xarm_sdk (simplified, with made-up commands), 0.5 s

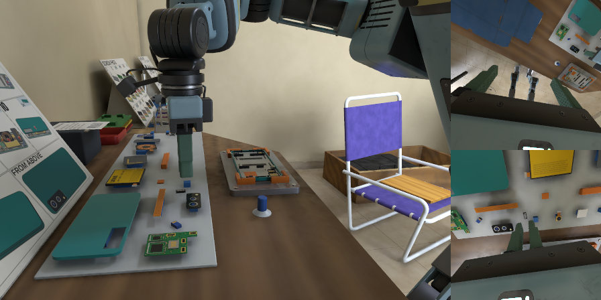R 560 -223 44, 0 0 -100, -15 -99 0, 13. L 500 73 284, 0 0 -100, 0 -100 0, 110. Base. Camera 669 261 226, -33 -90 -30, -94 35 -1
right.set_servo_cartesian([559.7, -223.2, 44.1, 179.9, -0.1, -8.8])
right.set_gripper_position(102)
left.set_servo_cartesian([499.9, 72.8, 284.2, 180.0, 0.0, 0.0])
left.set_gripper_position(850)
base.move(0.0, 0.0, 0.0)

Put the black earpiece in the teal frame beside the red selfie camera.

right.set_servo_cartesian([569.2, -224.5, 22.5, 179.9, -0.2, -9.4])
left.set_servo_cartesian([499.9, 72.6, 284.1, 180.0, 0.0, 0.0])
base.move(-0.1, -0.1, 0.0)
